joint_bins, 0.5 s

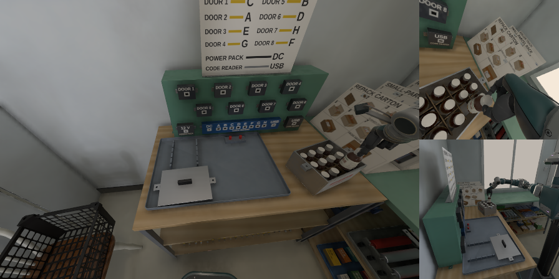R joints 98 88 -90 99 60 -77 58, 492 -533 203, 0 0 -100, 70 -71 0, 10, tips 14 30 124, 16 67 125, 7 45 63, -10 43 56, -22 42 50. Torso joints 673. Base. Camera 135 -3 579, 73 3 -69, 4 -100 0

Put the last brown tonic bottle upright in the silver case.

101 129 113 130 113 162 151 0 129 128 129 128 128 128 128 128 128 128 128 128 128 128 128 128 128 128 128
